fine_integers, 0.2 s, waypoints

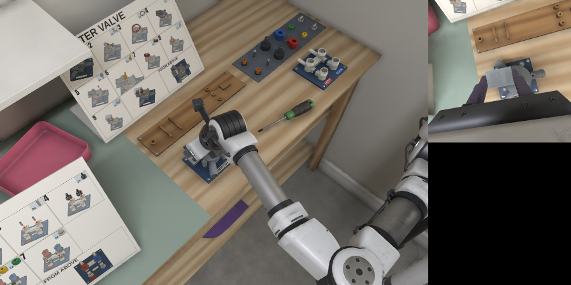R 704 289 98, 49 -1 -87, -3 -100 -1, 52. Base. Camera 299 631 931, 38 -39 -84, -71 -70 0
70409,28895,9829,30388,-483,7891,5232,0,0,0

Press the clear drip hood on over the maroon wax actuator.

70411,28894,8731,30343,-304,7702,4234,-22,19,-1
